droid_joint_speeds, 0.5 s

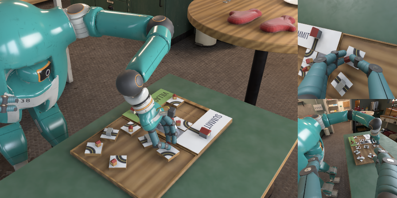R joints 55 56 18 120 128 -87 63, 384 -158 275, -10 94 -34, 99 9 -5, 126, tips 0 -75 146, 12 74 147, -12 74 147. L joints 111 56 -81 95 -114 93 -3, 618 212 58, 32 36 -88, 42 -88 -21, 8, tips 0 13 145, 12 -10 145, -12 -13 146. Torso joints 365. Base. Camera 1112 -282 679, -64 53 -55, 64 77 1

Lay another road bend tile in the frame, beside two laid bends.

[0.00, 0.00, 0.00, 0.00, 0.00, 0.00, 0.00, 0.00, 0.000, 0.000, 0.000, 0.000, 0.000, 0.000, 0.000, 0.000, 0.000, 0.02, 0.39, 0.09, 0.58, 0.09, 0.17, 0.25, 1.00, 0.000, 0.000, 0.000, 0.000, 0.000, 0.000, 0.000, 0.000, 0.000, 0.000, 0.000, 0.000, 0.000]
